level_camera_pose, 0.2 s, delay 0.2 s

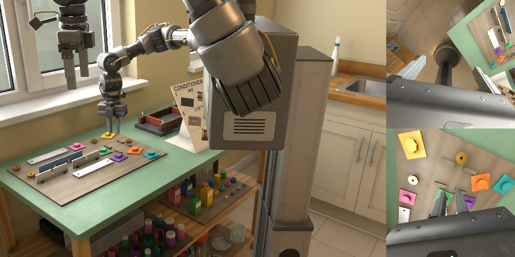R -316 602 1408, 0 100 0, 100 0 -10, 21. L -281 241 895, 0 100 0, -2 0 100, 110. Base. Camera 693, 1 38 92, 100 -2 0
R421651602500600500600500490021 L430560474500600500498500600110 B500500500

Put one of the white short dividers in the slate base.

R406652578500600500588500452021
